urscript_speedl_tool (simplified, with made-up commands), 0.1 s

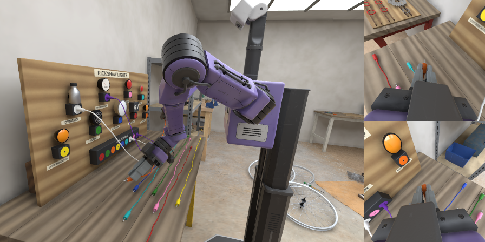R -118 256 1214, -48 64 60, 78 1 62, 12. L -145 325 547, -63 64 -44, -57 0 82, 12. Base. Camera 435, 1 22 97, 100 -6 0

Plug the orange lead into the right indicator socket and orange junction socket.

right: speedl(in_tool([0.070, 0.047, -0.045, 0.39, 0.05, -0.41]), a=5)
right: rq_move(255)
left: speedl(in_tool([-0.077, 0.208, -0.080, -0.49, 0.00, 0.41]), a=5)
left: rq_move(255)
set_base([0.000, 0.000, 0.00])
